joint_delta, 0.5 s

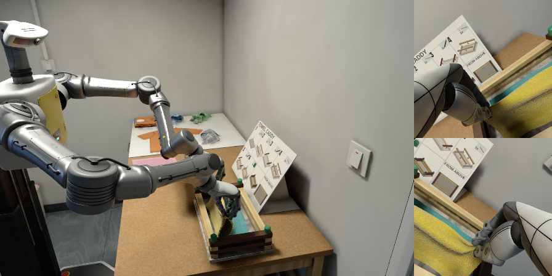R joints 59 64 -67 88 -129 47 -129, 710 -308 140, 7 0 -100, 100 -1 7, 0, tips 16 37 135, 28 51 135, 7 55 137, -11 51 132. L joints 87 16 -105 83 43 -62 109, 711 -107 138, 8 0 -100, -100 0 -8, 0, tips 17 -39 135, 18 -55 136, 7 -55 136, -11 -52 131. Torso joints 779. Base. Camera 492 -1099 771, 17 90 -39, 98 -20 -2

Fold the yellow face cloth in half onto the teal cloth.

R509527510548488521524500t503525491i493489495m499490495r500500500 L519521513556492459517499t503475490i503517494m499508495r500499500 B500500500
